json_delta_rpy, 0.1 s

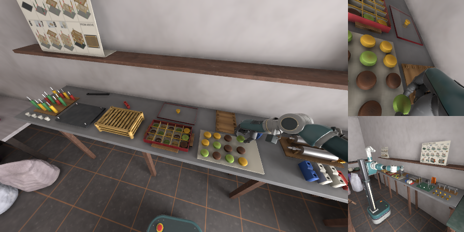R 512 -278 41, -1 0 -100, 69 72 -1, 18, tips 15 23 124, 15 69 125, 6 43 69, -9 40 61, -21 40 55. Base. Head 9 46. Camera 133 7 543, 69 11 -72, 15 -99 0

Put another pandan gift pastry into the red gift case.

{"arm": {"position": {"x": 1.4, "y": 14.7, "z": 6.2}, "rotation": {"roll": 0.1, "pitch": 0.0, "yaw": 0.4}, "grip": 0.03}}
